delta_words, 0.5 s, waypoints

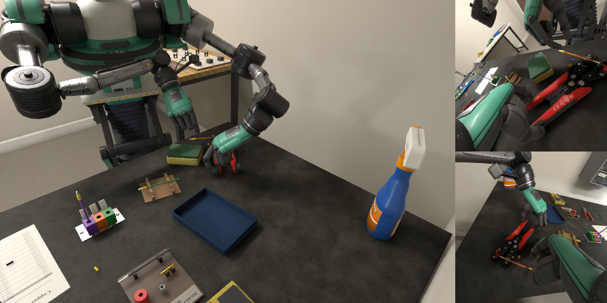R -99 396 752, 31 94 13, 30 4 -95, 7, tips 15 31 124, 15 62 125, 7 44 74, -10 40 66, -22 39 59. L -3 438 601, -2 100 -2, 100 2 6, 56, tips 18 -10 124, 24 -81 125, 6 -80 124, -10 -43 56, -22 -42 51. Base. Camera 457, 0 54 84, 100 0 0

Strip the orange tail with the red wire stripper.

R right 22 down 32 away 3 cw 1 tipright 2 close 2t500501500i500499500m500500501r500500501l500500500 L right 0 tipaway 0 close 15t505455487i498524495m499519496r500501500l500500500 B500500500
